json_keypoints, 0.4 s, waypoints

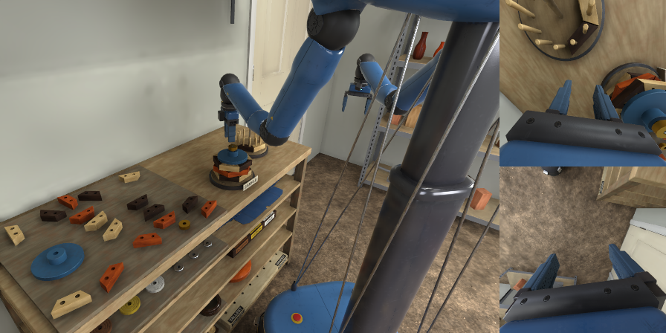R 636 -260 176, 0 0 -100, 46 89 0, 94. L 531 369 108, 0 -2 -100, -99 -13 0, 42. Base. Camera -589 555 613, 84 -21 -49, -21 -98 5
{"right": {"points": [636.0, -259.9, 295.7, 610.0, -310.5, 175.6, 662.6, -209.4, 175.7]}, "left": {"points": [530.4, 371.9, 228.4, 500.0, 365.4, 108.4, 561.8, 373.3, 108.5]}, "base": [0.0, 0.0, 0.000]}

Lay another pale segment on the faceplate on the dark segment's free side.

{"right": {"points": [636.2, -260.3, 295.3, 610.2, -311.0, 175.3, 662.8, -209.9, 175.3]}, "left": {"points": [469.4, 495.1, 223.0, 439.4, 505.0, 103.1, 497.8, 483.5, 102.8]}, "base": [0.1, -0.2, -0.001]}
